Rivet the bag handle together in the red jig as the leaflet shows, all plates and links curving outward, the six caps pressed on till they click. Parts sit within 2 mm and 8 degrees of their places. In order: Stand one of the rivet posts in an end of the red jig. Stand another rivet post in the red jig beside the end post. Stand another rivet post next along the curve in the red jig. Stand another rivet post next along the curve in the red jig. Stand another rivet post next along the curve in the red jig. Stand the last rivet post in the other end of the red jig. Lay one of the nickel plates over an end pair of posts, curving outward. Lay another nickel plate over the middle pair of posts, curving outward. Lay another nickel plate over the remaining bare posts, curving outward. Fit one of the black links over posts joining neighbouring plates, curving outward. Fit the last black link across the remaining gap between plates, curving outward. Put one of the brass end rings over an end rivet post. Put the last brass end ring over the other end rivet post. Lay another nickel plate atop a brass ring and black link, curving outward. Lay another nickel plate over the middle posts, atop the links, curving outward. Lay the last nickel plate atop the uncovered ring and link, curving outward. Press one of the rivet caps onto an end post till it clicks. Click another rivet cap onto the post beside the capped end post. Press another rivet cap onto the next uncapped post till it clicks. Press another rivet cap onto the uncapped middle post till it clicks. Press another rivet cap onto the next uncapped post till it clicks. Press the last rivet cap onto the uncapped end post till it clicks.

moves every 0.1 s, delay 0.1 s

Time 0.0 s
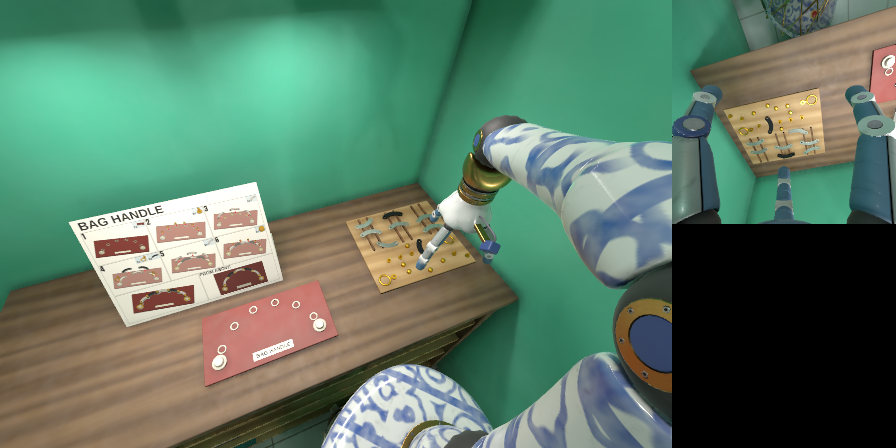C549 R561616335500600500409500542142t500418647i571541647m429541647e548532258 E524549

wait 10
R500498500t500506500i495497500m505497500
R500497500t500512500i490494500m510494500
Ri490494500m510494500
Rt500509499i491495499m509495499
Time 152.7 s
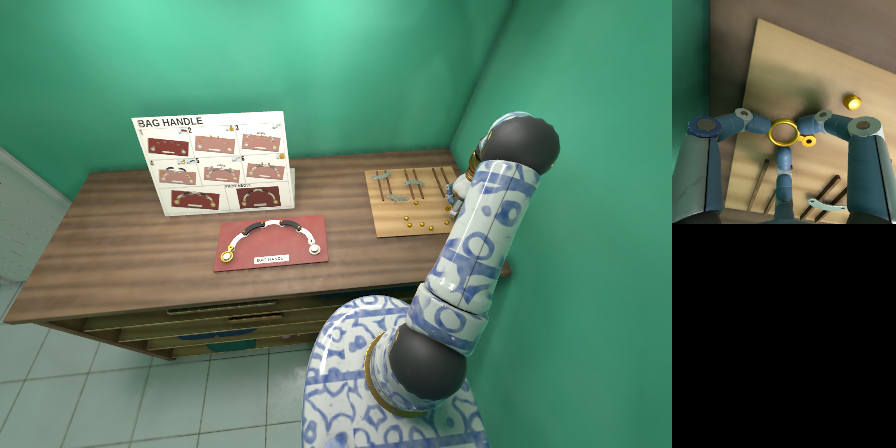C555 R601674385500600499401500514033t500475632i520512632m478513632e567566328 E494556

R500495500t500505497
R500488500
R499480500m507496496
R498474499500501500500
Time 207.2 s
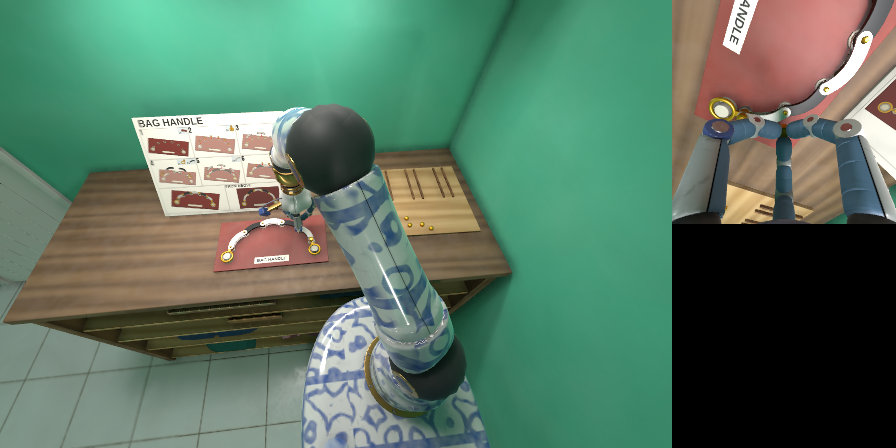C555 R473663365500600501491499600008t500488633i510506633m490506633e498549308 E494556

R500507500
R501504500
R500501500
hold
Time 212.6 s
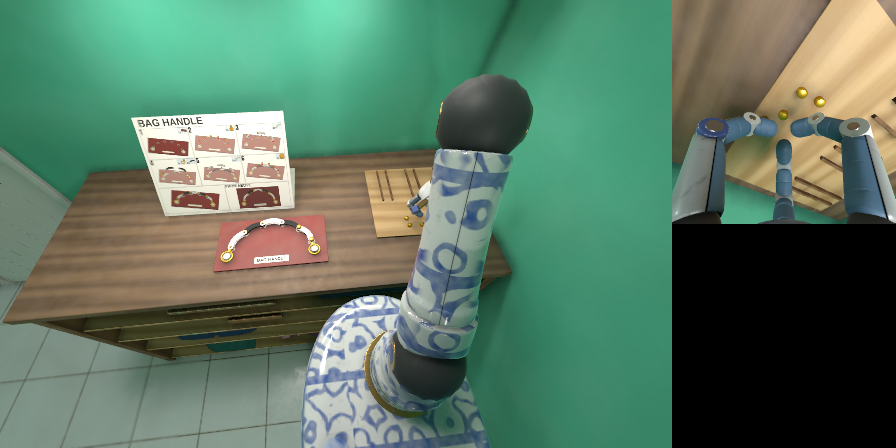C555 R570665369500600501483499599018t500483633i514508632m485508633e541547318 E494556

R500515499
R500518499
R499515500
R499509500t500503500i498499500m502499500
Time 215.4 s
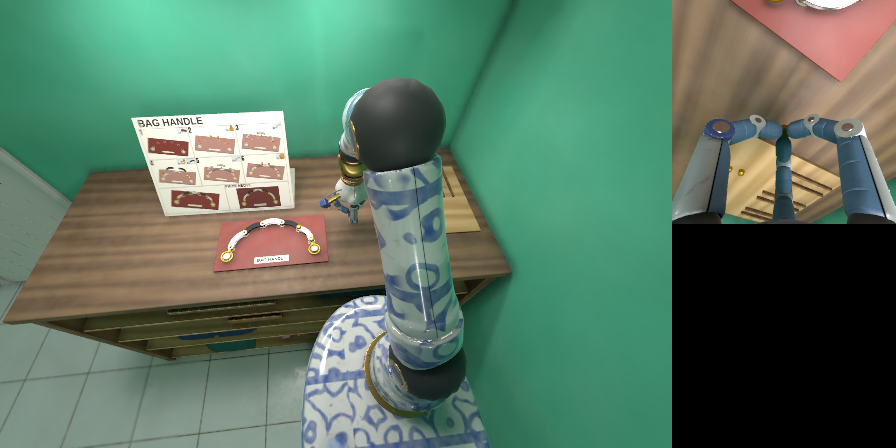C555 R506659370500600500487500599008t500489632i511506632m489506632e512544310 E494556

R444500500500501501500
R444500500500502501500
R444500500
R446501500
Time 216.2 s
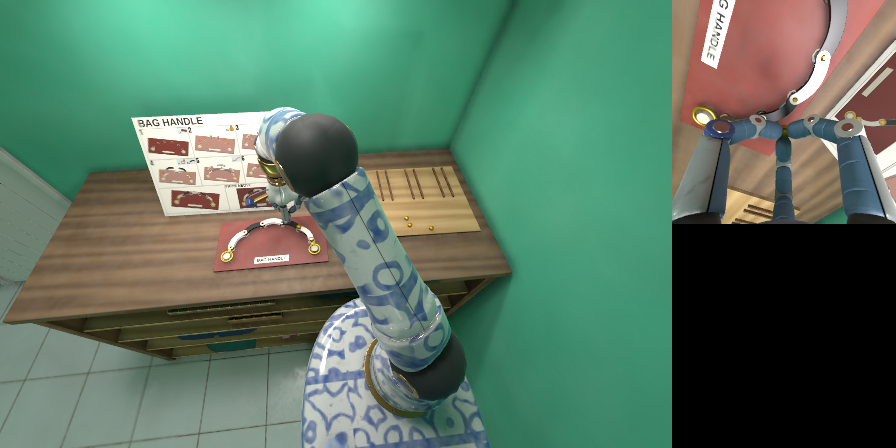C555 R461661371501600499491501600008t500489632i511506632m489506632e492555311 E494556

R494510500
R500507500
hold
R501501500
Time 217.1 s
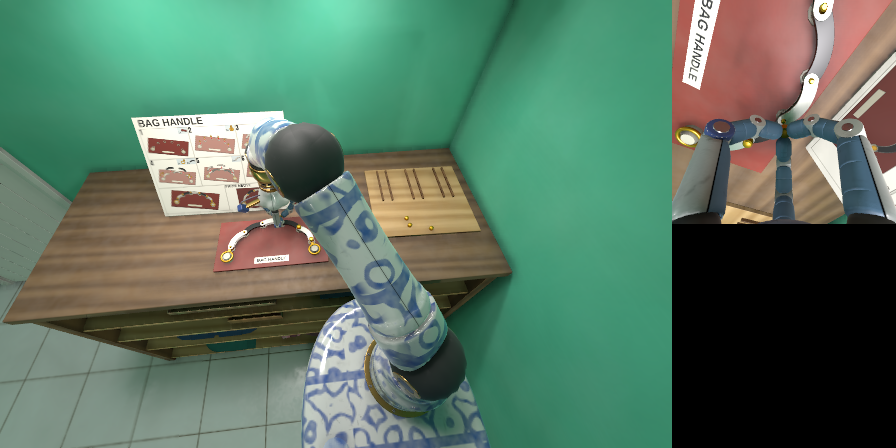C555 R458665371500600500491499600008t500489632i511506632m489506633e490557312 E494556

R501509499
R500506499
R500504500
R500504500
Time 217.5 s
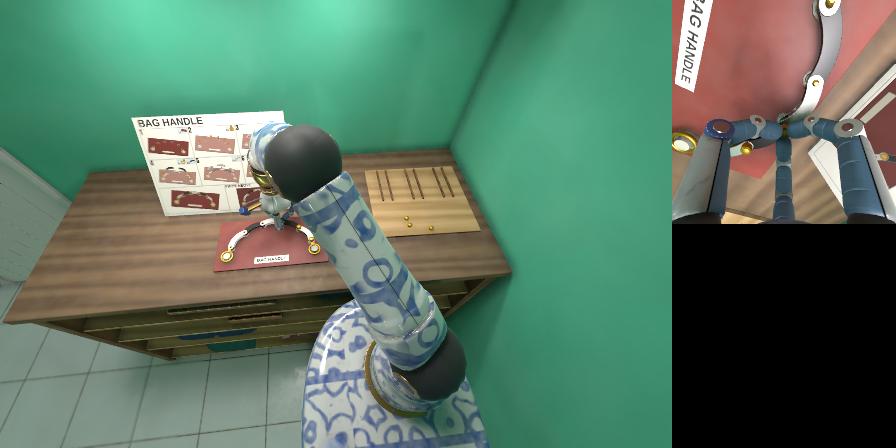C555 R459669371500600500491500600008t500489632i511506632m489506633e490558313 E494556

hold
Rt500504497i494494495m508498495
hold
hold
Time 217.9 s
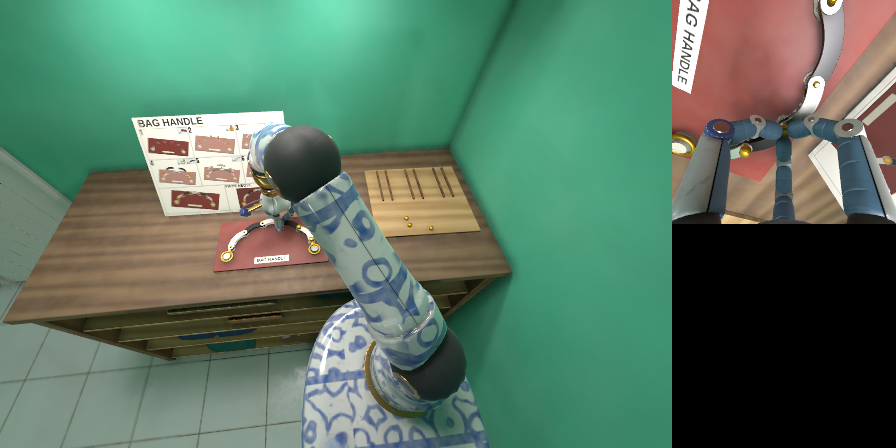C555 R459669371500600501491499600008t500489632i511506633m489506632e490559313 E494556

R500503500t500508494i488492490m512496491
R500505500t500513491i483489484m518492485
R500506500t500513490i482488483
R500508500
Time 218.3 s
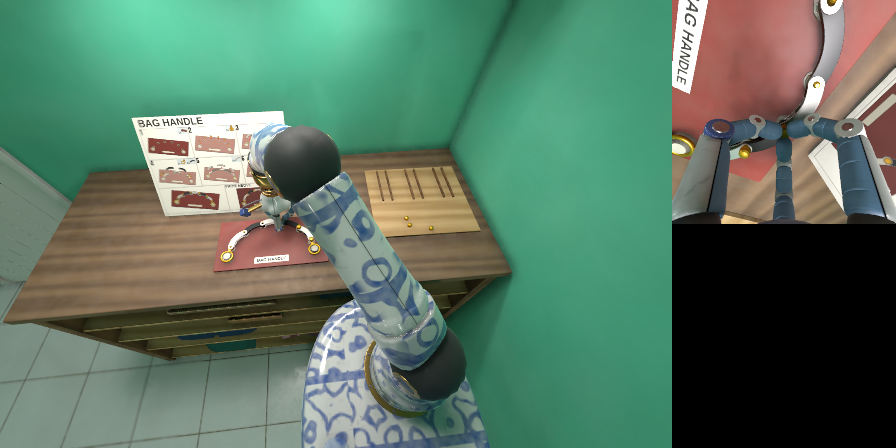C555 R458670371500600501491499600008t500489632i511506632m489506632e489559314 E494556

hold
Rt500514490i481490484m518490484
hold
hold
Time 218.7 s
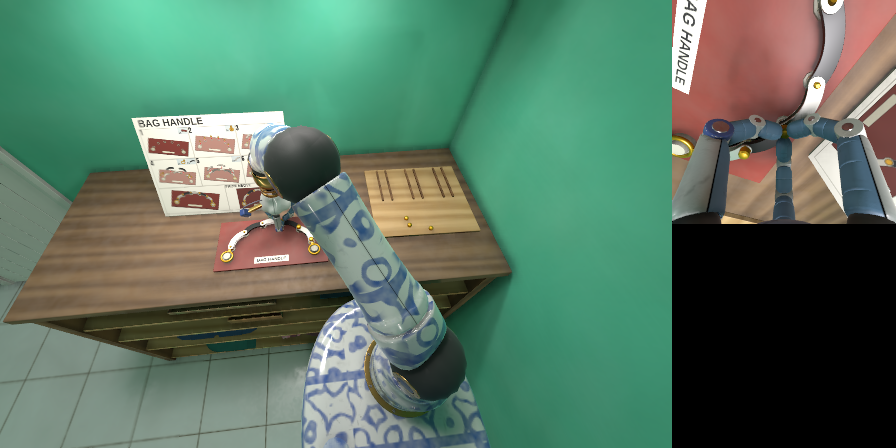C555 R458670371499600501491499600008t500489632i511506632m489506632e489559314 E494556

hold
R501503500t500512492i483490487m517491487
R501500500t500506497i492495495m508496495
Rt500499500i500499500m501500500
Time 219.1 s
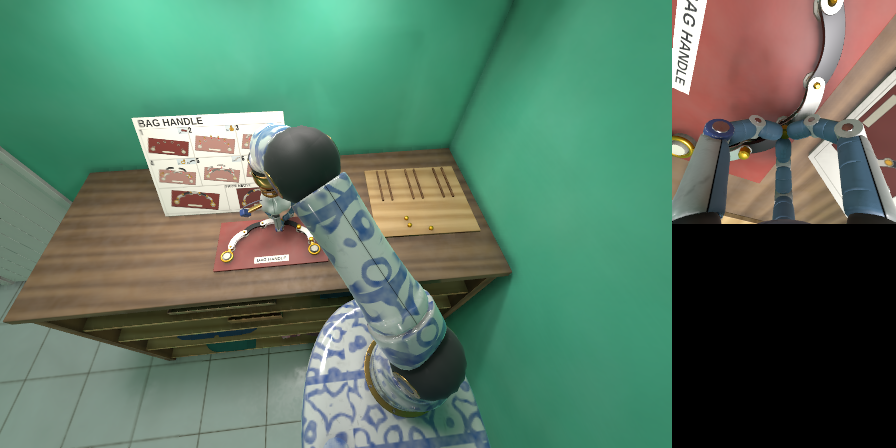C555 R458670371500600501491499600008t500489632i510506632m488506632e490559313 E494556

R501499500i501500500m500501500
R500493500t500498500i502501500m499501500
R502485500t500500499i500500499m500501500
R510479499t500498500i501501500m498501500
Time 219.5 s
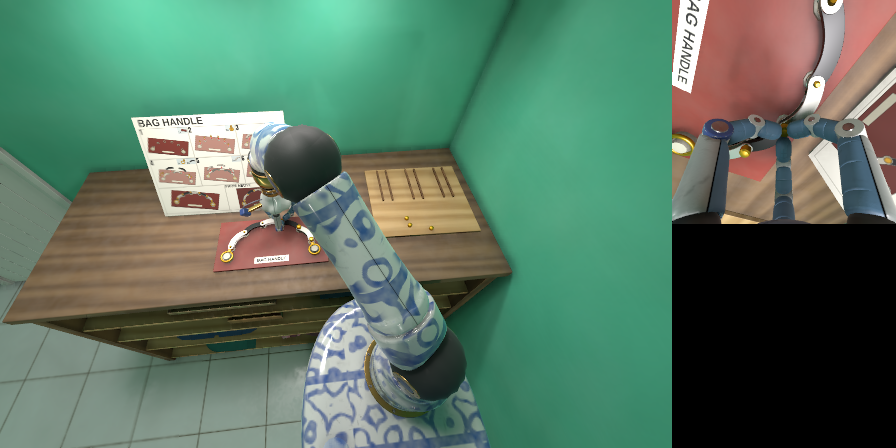C555 R459668371500600500491500600010t500488632i511507632m488506632e490557312 E494556

R522478499t500496500i503502500m498502500
R535483499t500496501m497502500
R544491499t500497501e520484495
R550496499e521485496
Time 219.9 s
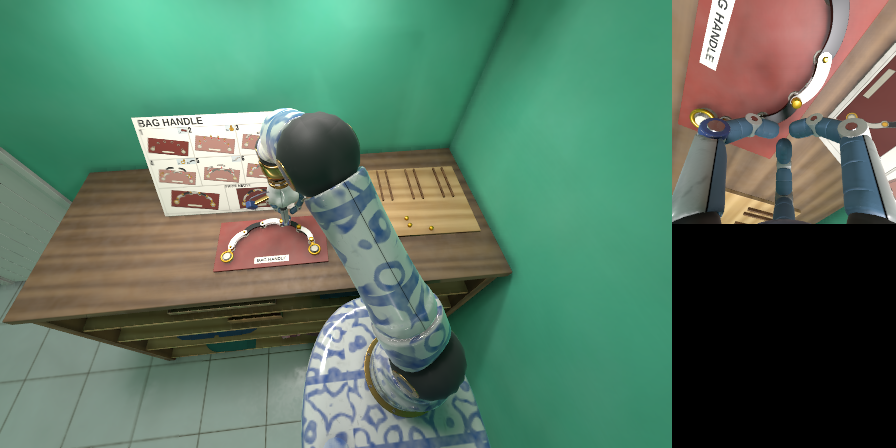C555 R470660370499600501491499600016t500484632i514508632m486508632e498550309 E494556

R554498499e523487498
R556499499
R555500498
R555500498
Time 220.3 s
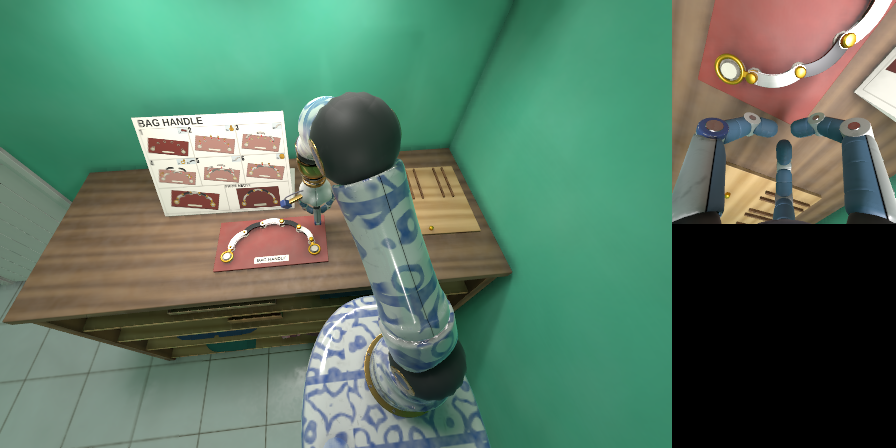C555 R493659369499600501491499600018t500483632i515509632m485509632e509544309 E494556

R555500498
R555499499
R555500498
R555500498500499499500
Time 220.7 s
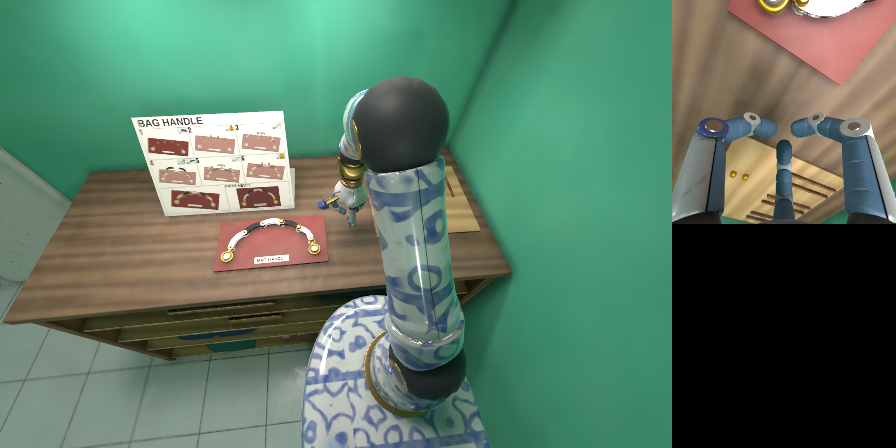C555 R517659368499600501491499600018t500483633i515509632m485509632e519541309 E494556

R555500499
R555500498
R556500498
R555499498
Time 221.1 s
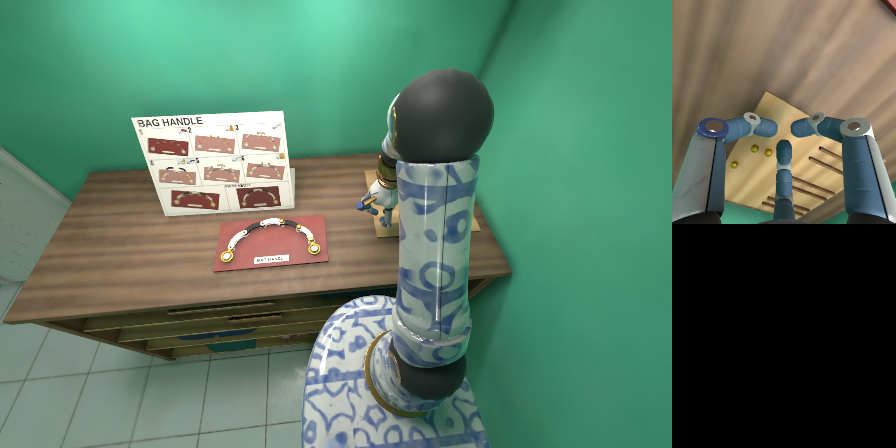C555 R541660367499600501490499599018t500483633i515509632m485509632e529541310 E494556

R555500499
R554501499
R552502498e518506509
R543504498
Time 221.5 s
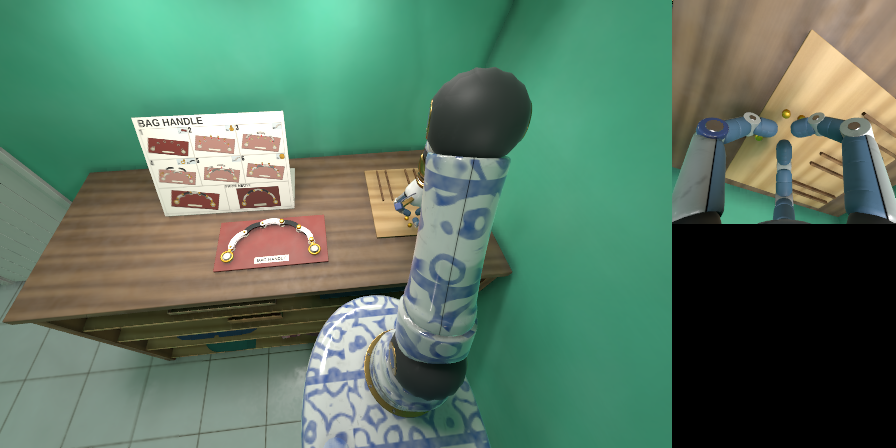C555 R564660366499600501490499599018t500483633i515509632m485509632e539543313 E494556

R533507499
R519509500
R506510500
R500507500
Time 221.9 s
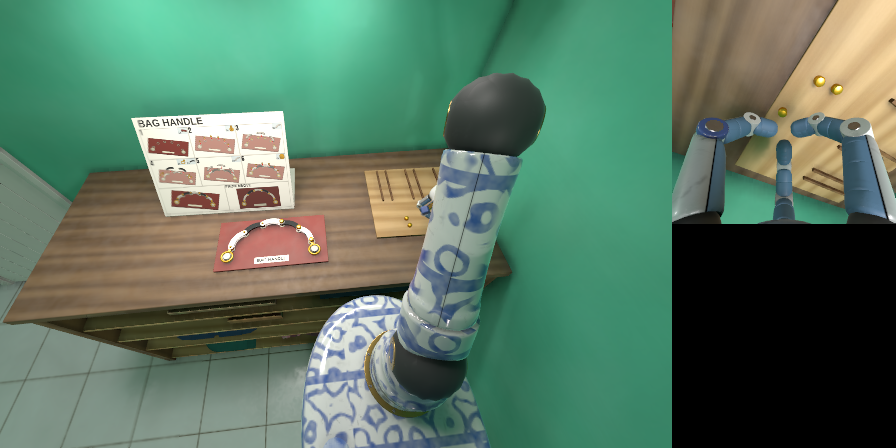C555 R576663366500600500490500599018t500483633i515509632m485509632e543545316 E494556

R499504500500500500500
hold
hold
R500499500
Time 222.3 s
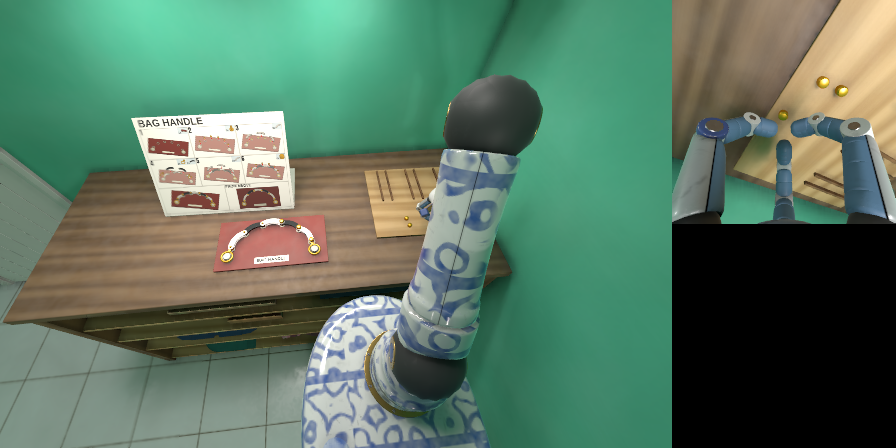C555 R576665366500600500490500599018t500483633i515509632m485509632e543546317 E494556

hold
R500500500
R500505500
R500510499
R500515499
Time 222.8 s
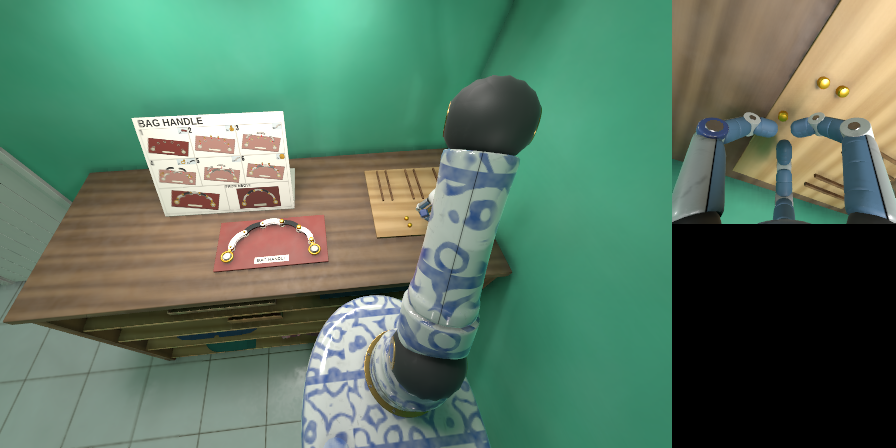C555 R576667365500600500490500599018t500483633i515509632m485509632e544547318 E494556

R500517500
R500514500
R500509500t500503500i498499500m502499500
R500505499t500505500i496498500m504498500
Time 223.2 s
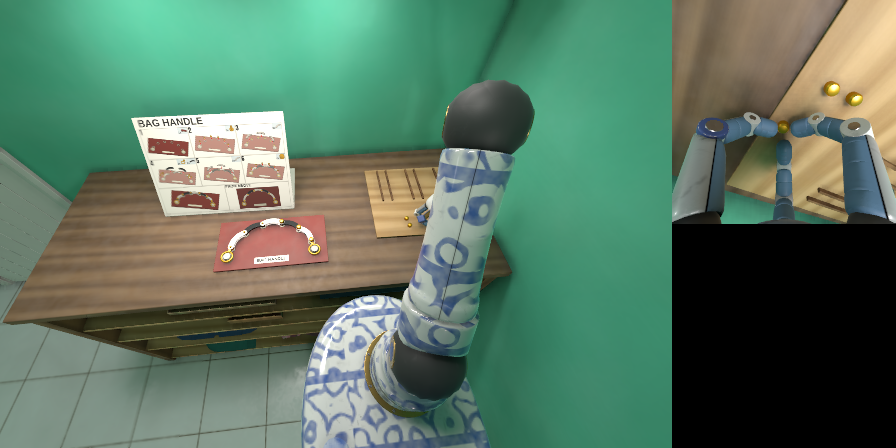C555 R576673365500600500490500599017t500484633i514508632m485509632e545550321 E494556

Rt500505500
R500501500t500505500i496498500m504498500
Rt500504500i496498500m504498500
Rt500499500i501500500m504498500
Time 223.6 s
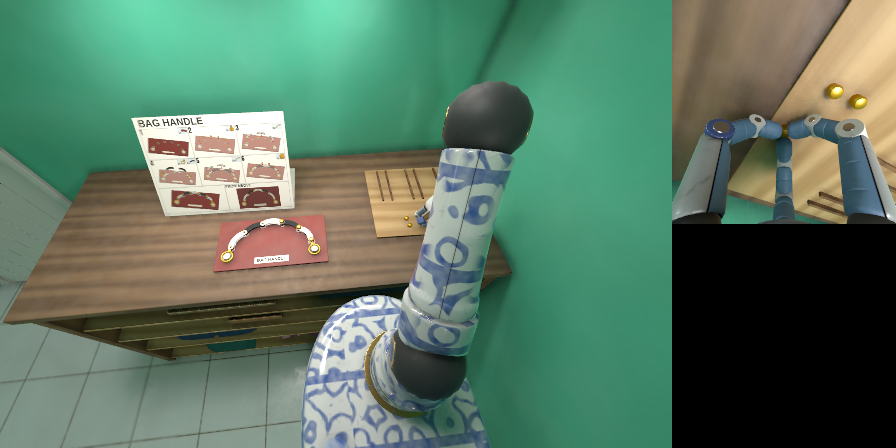C555 R576673365500600500490500599009t500489633i511507633m489507633e545550321 E494556

R500500500t500501498i498498498m502499498
R500499500t500503497i495497496m504497496
R500493500t500505497i493496496m505497496
R500485500t500504498i495497497m504498497
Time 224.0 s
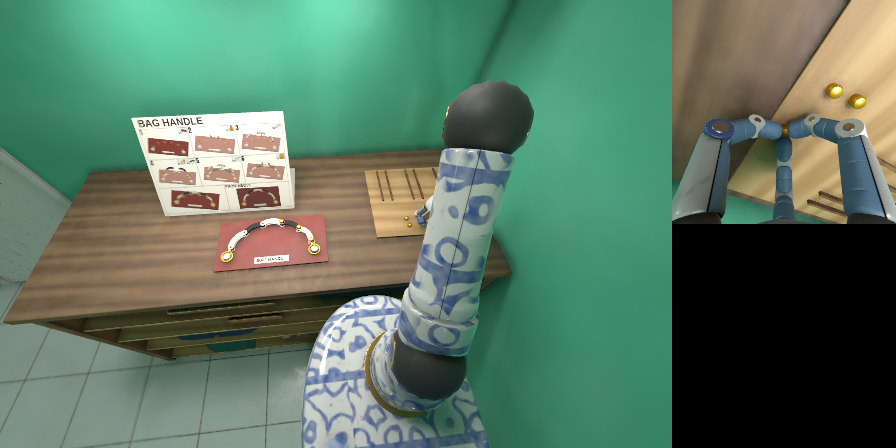C555 R576672365500600500490500599008t500489632i511507632m489506632e545549321 E494556

R498479500
R494475500
R483477500
R470482501
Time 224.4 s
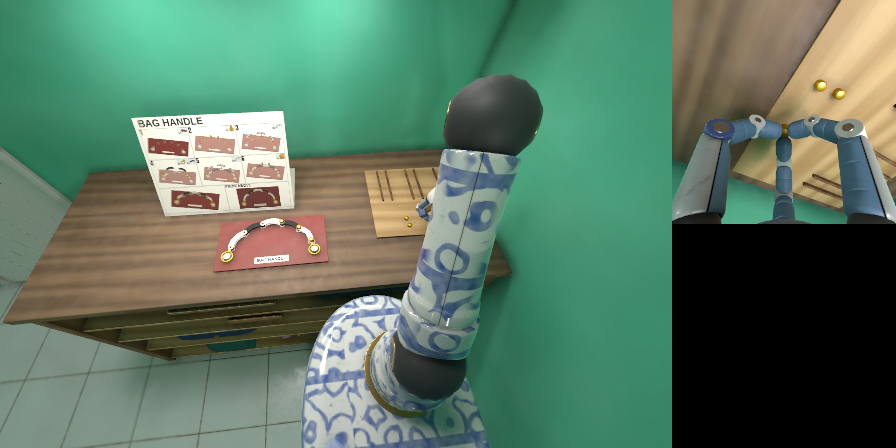C555 R572663365500600501490499599008t500489633i511507633m489506632e541544315 E494556

R459489501i495496496
R452494501
R447498501
R445499501
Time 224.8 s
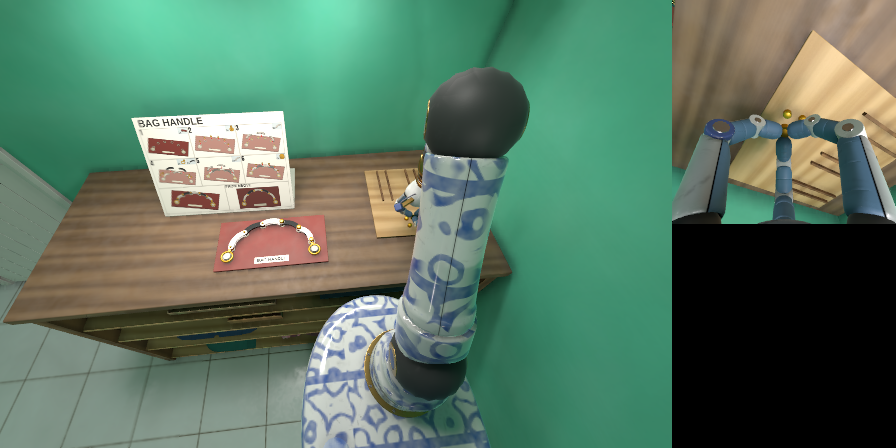C555 R553659366500600501490499599008t500489633i511507633m489506632e533541311 E494556

R445500501
R445500501
R445500501m505498496
R444500501t500505497i494495495m506497496
